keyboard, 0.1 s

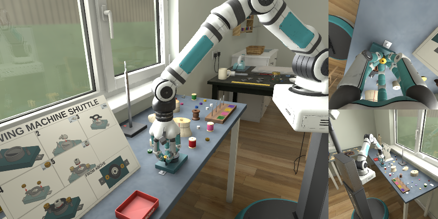R -9 454 725, 0 100 0, -54 0 84, 12, tips 0 -15 147, 13 3 146, 4 12 148, -12 8 146, -13 -7 146. Base. Camera 506, -1 35 94, 100 3 0

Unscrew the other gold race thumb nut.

> q11 x12 ring 0 1 0
